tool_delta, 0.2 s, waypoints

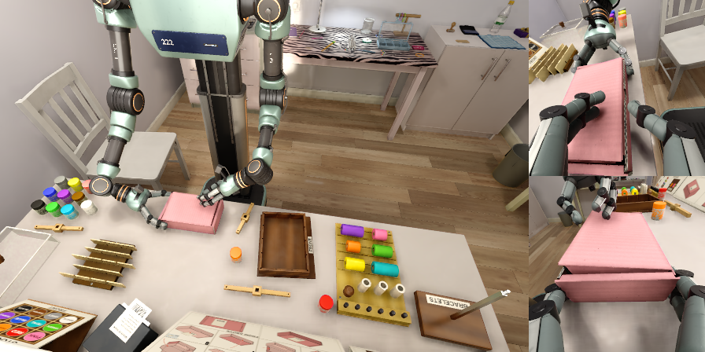R -342 792 543, 89 44 -11, -12 0 -99, 118, tips 0 -69 147, 12 66 146, -12 66 147. L -210 745 576, -85 52 -2, 14 27 95, 32, tips 0 23 145, 12 -23 147, -12 -30 148. Base. Camera 817, 1 74 67, 100 -1 0

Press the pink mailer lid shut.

R500500500499500501486t500521505i500478503m500475503 L495507503495499495484t500500500i500500500m500515497 B500500500
